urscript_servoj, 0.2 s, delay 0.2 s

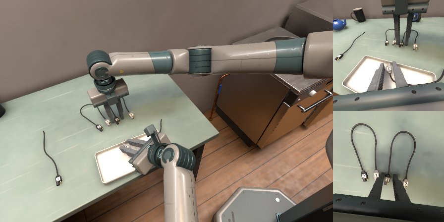R joints 64 26 -48 63 -125 103 82, 755 -292 12, 0 0 -100, -84 -54 0, 28. L joints 61 11 -84 99 -165 62 62, 686 -159 26, 69 -45 -57, -55 -84 -1, 26. Torso joints 702. Camera 515 199 658, 5 -64 -77, -100 -6 -2
servoj([1.1219, 0.4507, -0.8437, 1.1016, -2.1813, 1.7982, 1.4251]) # right
rq_move(199) # right
servoj([1.0712, 0.1964, -1.4657, 1.7266, -2.8828, 1.0878, 1.0868]) # left
rq_move(204) # left
set_torso([0.702])

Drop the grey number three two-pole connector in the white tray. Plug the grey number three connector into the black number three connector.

servoj([1.1223, 0.4509, -0.8434, 1.1026, -2.1814, 1.7987, 1.4255]) # right
servoj([1.1225, 0.2027, -1.5406, 1.7193, -2.8703, 1.0588, 1.1582]) # left
